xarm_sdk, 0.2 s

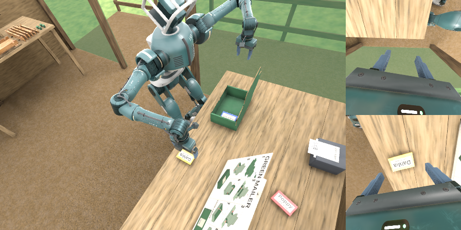R 485 -414 898, 1 1 -100, 99 16 1, 110. L 346 293 945, -2 1 -100, -100 0 2, 65. Base. Camera 817 -639 1744, -50 32 -80, 70 70 -16
right.set_servo_cartesian([485.0, -414.2, 898.3, 179.5, -0.4, 99.0])
right.set_gripper_position(850)
left.set_servo_cartesian([346.0, 292.8, 944.9, 179.1, 0.6, -89.9])
left.set_gripper_position(501)
base.move(0.0, 0.0, 0.0)

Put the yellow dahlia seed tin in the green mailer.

right.set_servo_cartesian([482.8, -414.3, 882.3, 179.5, -0.4, 99.5])
left.set_servo_cartesian([346.1, 293.0, 944.8, 179.0, 0.8, -89.9])
base.move(-0.1, -0.2, 0.0)
